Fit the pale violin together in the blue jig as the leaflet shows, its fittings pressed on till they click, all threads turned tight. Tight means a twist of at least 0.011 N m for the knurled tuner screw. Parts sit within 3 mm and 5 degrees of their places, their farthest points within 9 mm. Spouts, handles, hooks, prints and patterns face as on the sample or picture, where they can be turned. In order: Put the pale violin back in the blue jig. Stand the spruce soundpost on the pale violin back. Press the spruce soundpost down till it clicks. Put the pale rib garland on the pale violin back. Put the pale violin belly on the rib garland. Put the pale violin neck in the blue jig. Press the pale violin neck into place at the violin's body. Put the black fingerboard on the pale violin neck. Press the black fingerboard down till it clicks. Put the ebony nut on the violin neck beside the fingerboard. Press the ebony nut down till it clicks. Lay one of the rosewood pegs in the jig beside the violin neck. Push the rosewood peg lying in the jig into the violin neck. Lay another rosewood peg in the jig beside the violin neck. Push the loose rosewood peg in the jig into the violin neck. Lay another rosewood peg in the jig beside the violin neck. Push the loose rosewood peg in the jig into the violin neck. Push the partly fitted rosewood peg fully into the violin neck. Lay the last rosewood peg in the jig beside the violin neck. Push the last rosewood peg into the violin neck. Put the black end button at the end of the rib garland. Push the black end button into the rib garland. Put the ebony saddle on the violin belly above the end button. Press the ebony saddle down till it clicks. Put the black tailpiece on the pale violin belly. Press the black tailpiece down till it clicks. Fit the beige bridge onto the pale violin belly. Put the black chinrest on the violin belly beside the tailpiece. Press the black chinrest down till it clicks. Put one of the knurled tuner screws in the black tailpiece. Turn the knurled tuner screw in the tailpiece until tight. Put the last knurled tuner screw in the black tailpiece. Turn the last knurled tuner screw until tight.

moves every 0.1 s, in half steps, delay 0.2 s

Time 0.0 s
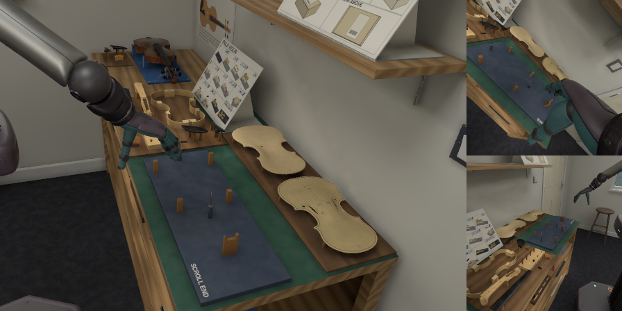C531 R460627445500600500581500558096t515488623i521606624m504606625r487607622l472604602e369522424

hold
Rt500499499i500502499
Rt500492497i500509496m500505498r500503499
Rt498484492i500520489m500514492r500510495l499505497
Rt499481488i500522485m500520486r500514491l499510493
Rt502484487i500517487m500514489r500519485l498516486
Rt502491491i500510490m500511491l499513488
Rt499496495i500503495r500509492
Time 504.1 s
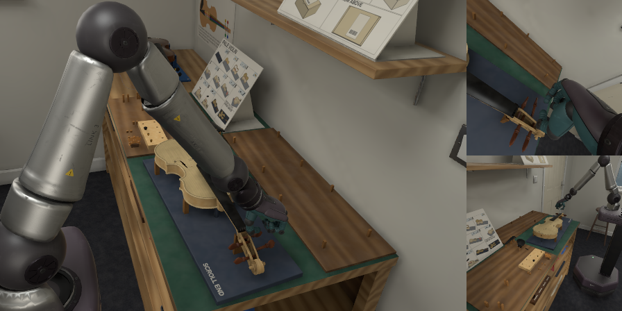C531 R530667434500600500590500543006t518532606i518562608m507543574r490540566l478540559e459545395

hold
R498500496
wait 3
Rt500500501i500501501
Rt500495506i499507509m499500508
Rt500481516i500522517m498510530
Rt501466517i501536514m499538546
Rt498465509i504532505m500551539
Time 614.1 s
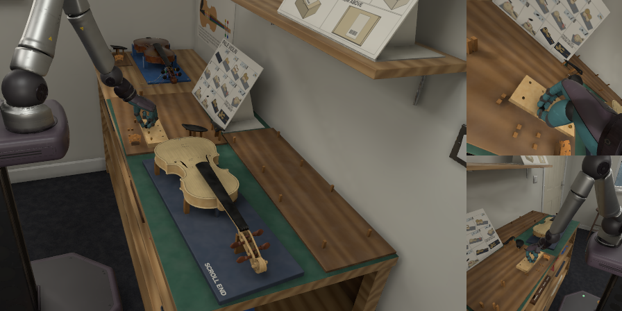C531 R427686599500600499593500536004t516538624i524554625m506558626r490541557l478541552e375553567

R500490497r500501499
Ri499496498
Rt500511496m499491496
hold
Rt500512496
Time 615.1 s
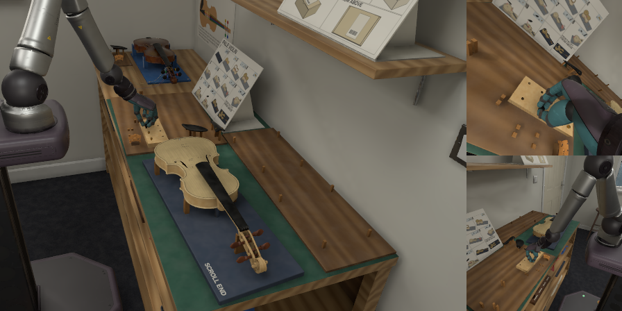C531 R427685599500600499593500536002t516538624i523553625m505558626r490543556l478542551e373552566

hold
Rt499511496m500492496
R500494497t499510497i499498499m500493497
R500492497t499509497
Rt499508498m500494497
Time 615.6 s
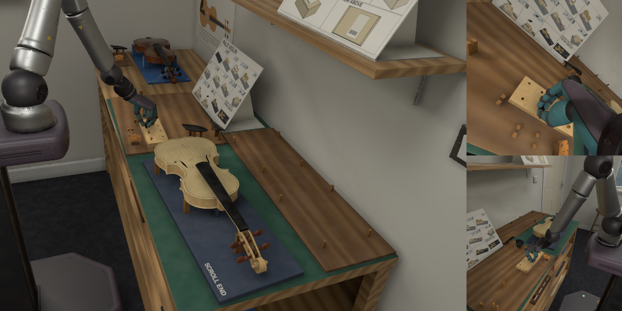C531 R427685599500600499593500536003t516538624i523553625m506558626r490543556l478542551e373552566

Rt499507498i500499500
hold
hold
Rt498507498i500499499
Rt498506498l500500501
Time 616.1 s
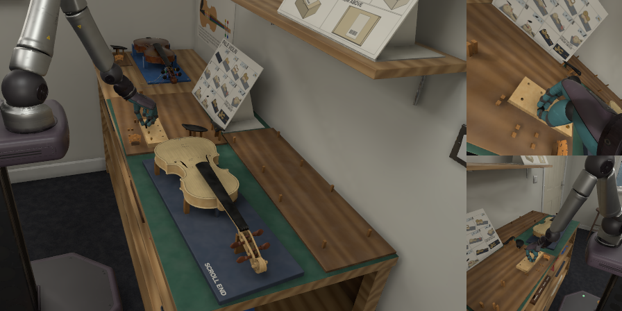C531 R427684599500600499593500536004t515537624i523554625m506558626r490543556l478542551e373552566

Rr499500501
hold
hold
R500486497t499508498l501500500
R501476493497500500500m500493497r500501499
R504470485489496501500t499508497e433498507
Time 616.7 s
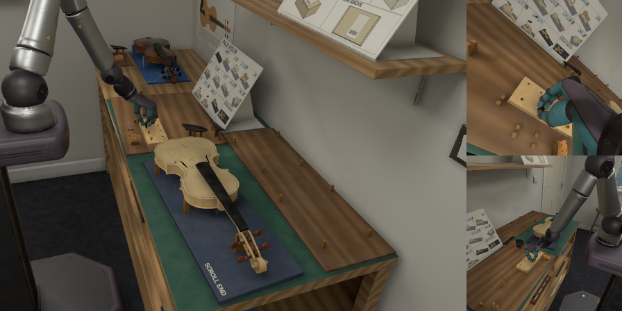C531 R427684599500600499593500536004t515537624i523553624m506558626r489542557l478542552e372552566

R509468489486492502500e438500507
R513466490483488499500e501480473
R518460487477486500500e567462433
R524454473468482502500
R526450467461480504500
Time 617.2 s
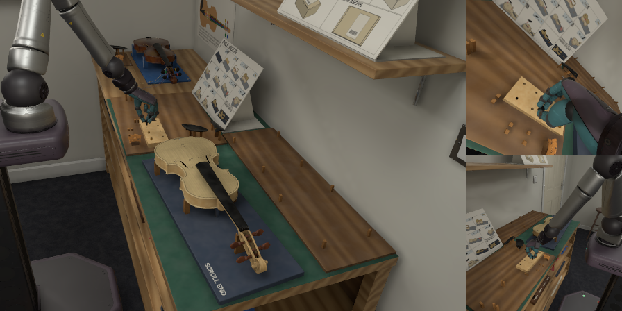C531 R429678598500600492592503540004t515537624i524554624m506558626r490543556l478542551e368549562

R525450466457476506500
R524456468457476506500
R525464466455476505500
R526472467455476505500
R526478467455476505500
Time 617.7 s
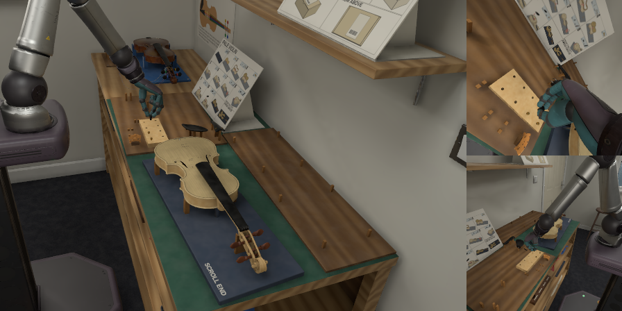C531 R434669591501594466585517549003t515537624i524554624m506558626r490543556l478542551e382543549

R526484467455476505500
R526490467456476503500
R526496467456478503500
R526502467456478503500
R526508467456478503500e519526533
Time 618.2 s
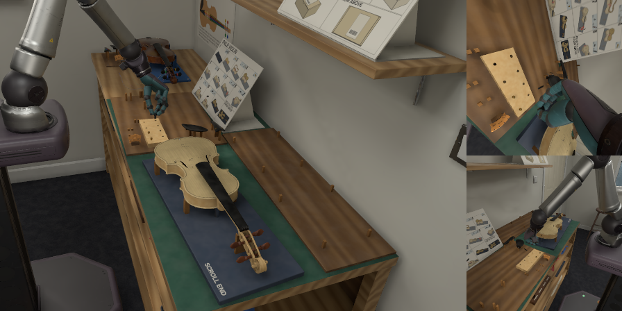C531 R440665584506579439576536554003t515537624i524554624m506558626r490543556l478542551e387545550

R525510469458476505500e518526535
R525510469458476505500
R526510467456478503500
R526512467458478502500
R525512466458478502500
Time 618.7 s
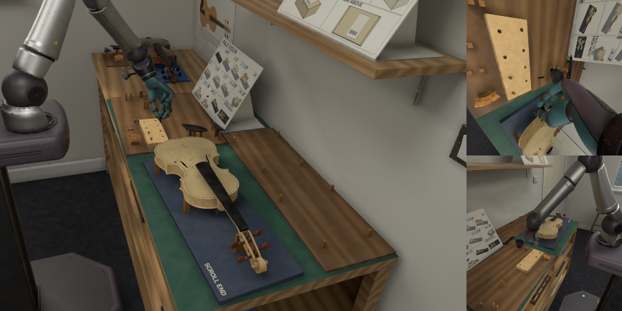C531 R446666577515558420566554552003t515537624i524554624m506558626r490543556l478542551e392551556

R525512466458476502500
R525512466456476503500
R525512466456476503500
R523512465456478503500
R524512463456478503500
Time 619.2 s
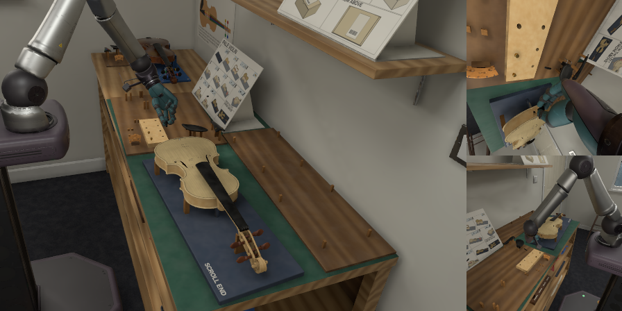C531 R451667570528533410557570543003t515537624i524554624m506558626r490543556l478542551e395557563

R524512463458478502500e508538538
R524520463462478503500e508540538
R523532462468482502500e513546538
R519540464476486501500e516546534
R514542470486492502500e517540527
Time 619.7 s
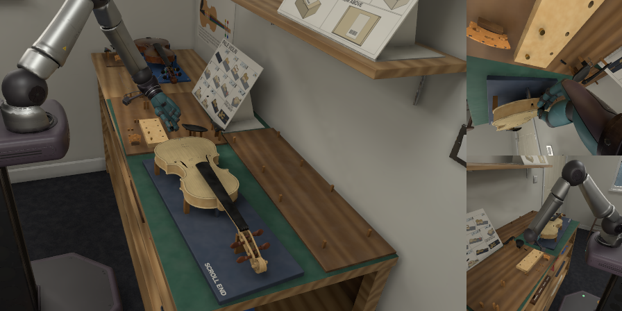C531 R457670563541507409550581529003t515537624i524554624m506558626r490543556l478542551e398565570

R509532479e512528517
hold
hold
hold
hold
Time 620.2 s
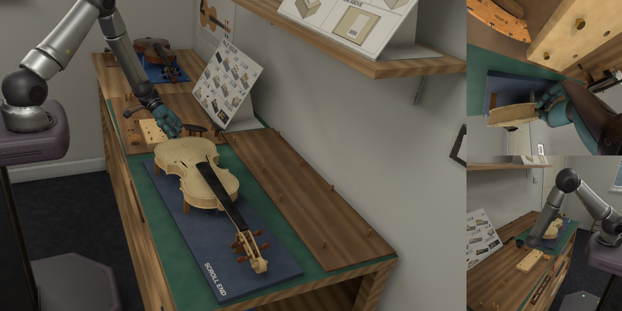C531 R460676559545500411548584524003t515537624i524554624m506558626r490543556l478542551e400570574

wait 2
R501500496
R501500493
R503500490t500507498l500500499
R504500488
R504500488
R503500490
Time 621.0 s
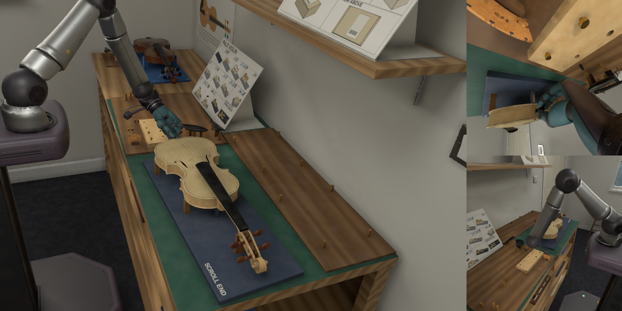C531 R460676558545500411548584525004t515537624i524554624m506558626r490543556l478542551e400570573

R502500491
hold
hold
hold
hold
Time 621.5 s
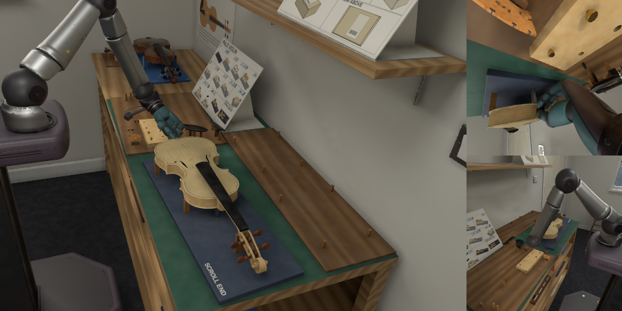C531 R461676557545500411548584525004t515537624i524554624m506558626r490543556l478542551e401570573

R498498496
R499498494
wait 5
R500498497
R501498496
hold
R501498493
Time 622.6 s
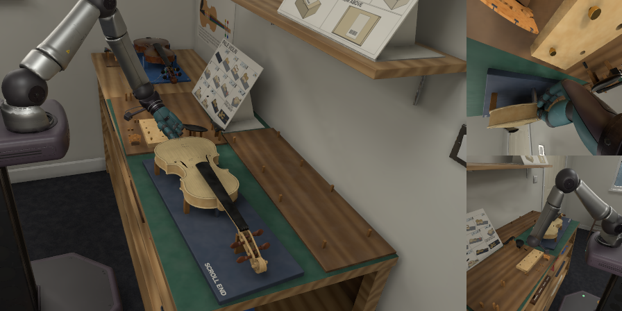C531 R461676557545500411548584525004t515537624i524554624m506558626r490543556l478542551e401570573

hold
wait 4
R501498496
hold
R501498493
R502498491
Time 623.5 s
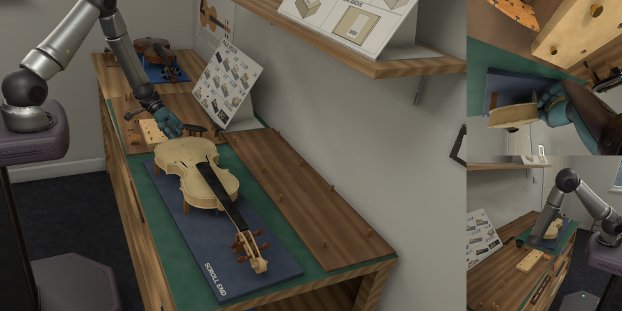C531 R461676556545500411548584525004t515537624i524554624m506558626r490543556l478542551e401570573

hold
hold
hold
hold
hold
Rt499513496i499497499m500490495l501500501
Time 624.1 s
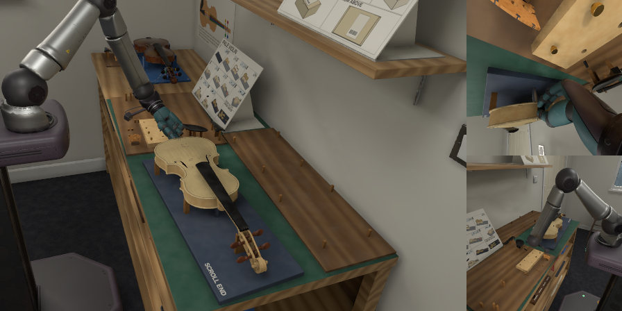C531 R461676556546500411548584525003t515537624i523553624m506557626r490543556l478542551e401569573

Rt500520492i498493498m500486493r500500501
Rt500521492
Rm499486493r500500499
R502498491r500500499
Rl500500499
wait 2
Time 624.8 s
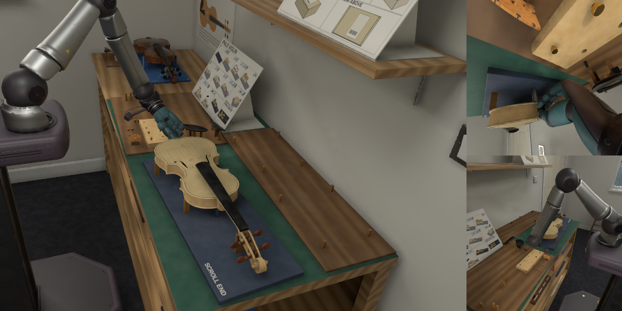C531 R461676556546500411548584525002t515538624i523552625m505557625r490543556l478542551e401569573

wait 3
Rt499517493i499496498m500488494
R501498496t499514495i499497499m500489495
Rt499512495i500498499m500490495
Rt498511496i500498499m500491495
R499498494498500506500t498510496i500499499
R498502493493500512500t498510497m500491496e548502466
R498502493491500518500t498509497i499499500m500492497e605508418
R499500494492500517500e649524376
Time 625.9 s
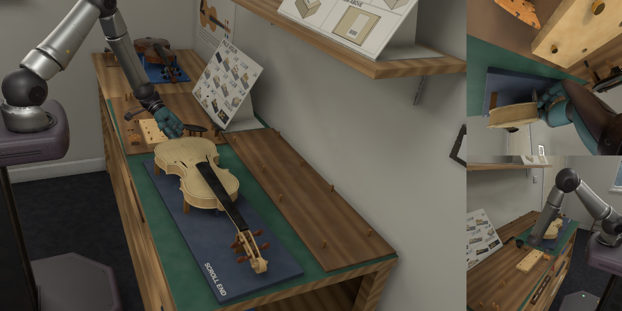C531 R461676556545500411547585524003t515538624i524553624m506558625r490543556l478542551e403569571

R503496497e627528387
R504492498e579522425
Rt498509497
hold
hold
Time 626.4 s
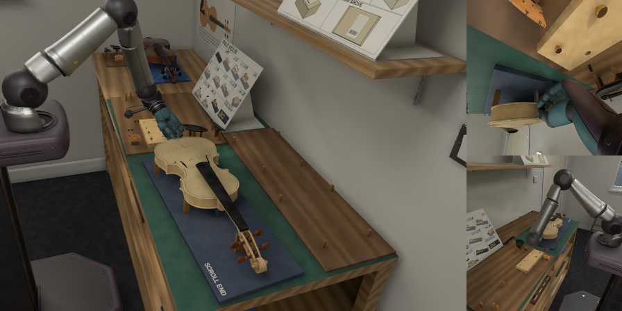C531 R461676556546500411540589521004t515537624i523554625m506558626r490543556l478542551e422573554

hold
hold
R501498496504502495500
R501500496505502491500
R501500496507500488500
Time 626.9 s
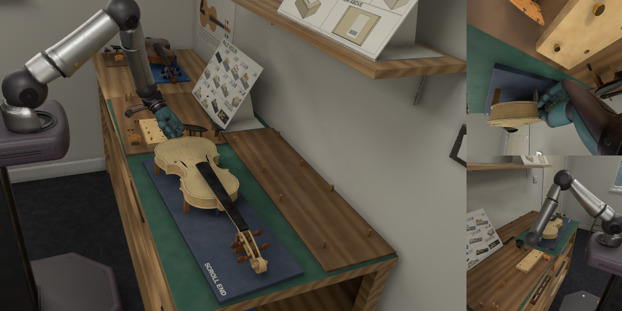C531 R461676556545500411540589521004t515537624i523554625m506558626r490543556l478542551e423573554

R501500496506500487500
R501498493507500488500
R501498493507500488500
R501498493508500486500t500508497
R501498493507500485500
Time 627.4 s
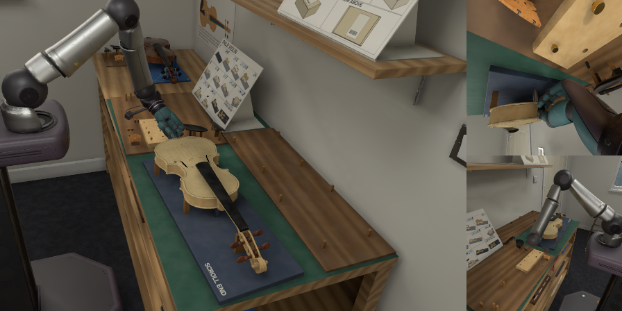C531 R462676556545500411547585524004t514537624i523553625m506558626r490543556l478542551e422573554

R501498493507500485500
R501498493506500487500
hold
R501500493502500494500
hold
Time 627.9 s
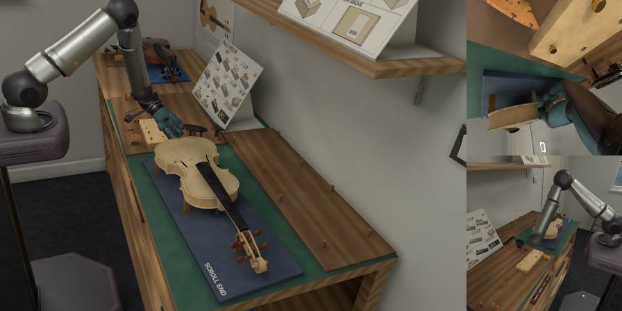C531 R462676556545501411554579528004t514537624i523553625m506558626r490543556l478542551e421572556

hold
Rt501509498m500491496
hold
hold
R501498493498502506500
